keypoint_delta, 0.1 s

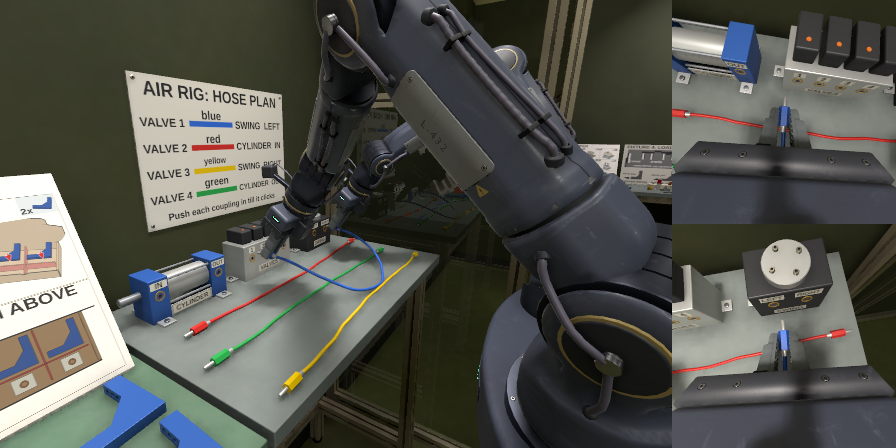R 1 236 887, -46 82 34, 60 0 80, 13. L -137 234 662, -52 82 26, 46 0 89, 13. Base. Camera 320, 0 26 97, 100 -1 0

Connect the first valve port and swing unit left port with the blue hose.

R491518504503500501484501481 L496519511500500497510500522 B500500500
